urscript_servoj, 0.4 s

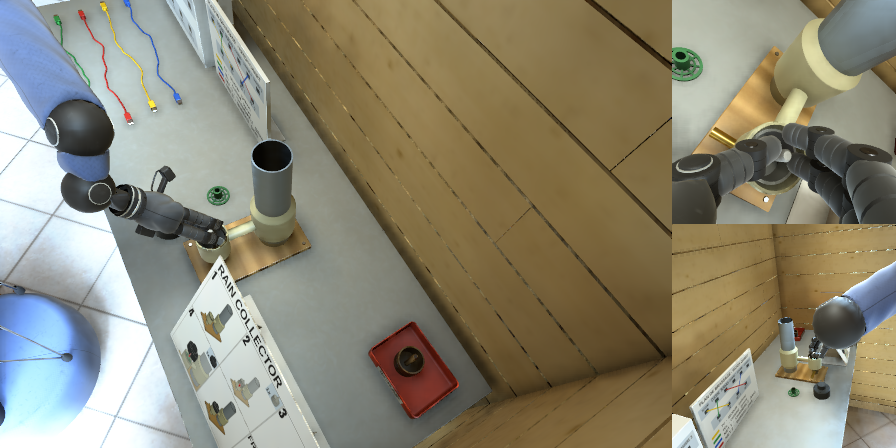R joints 75 -16 116 128 44 -61 -87, 490 -631 155, 43 -43 -79, -14 -90 41, 2, tips 0 -14 177, 15 8 177, -15 14 179. Torso joints 883. Base. Camera 178 -982 971, 49 12 -87, 43 -89 12
servoj([1.3167, -0.2753, 2.0209, 2.2375, 0.7761, -1.0687, -1.5170])
rq_move(252)
set_thumb([0.000, -0.014, 0.177])
set_index([0.015, 0.008, 0.177])
set_middle([-0.015, 0.014, 0.179])
set_torso([0.883])
set_base([0.000, 0.000, 0.0000])

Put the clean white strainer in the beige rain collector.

servoj([1.3402, -0.2697, 1.9877, 2.2589, 0.8885, -1.0572, -1.6375])
rq_move(216)
set_thumb([0.000, -0.025, 0.177])
set_index([0.015, 0.022, 0.178])
set_middle([-0.015, 0.025, 0.179])
set_base([0.000, 0.000, 0.0001])
